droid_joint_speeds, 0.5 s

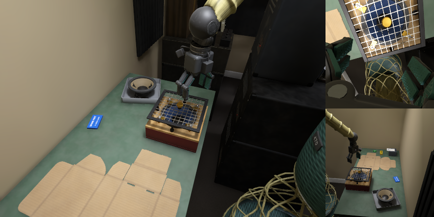R joints 154 13 29 121 -33 -47 77, 590 -69 261, -1 -1 -100, -50 -87 1, 100. Torso joints 591. Camera 487 486 644, 28 -70 -65, -92 -39 2

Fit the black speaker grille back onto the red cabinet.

done
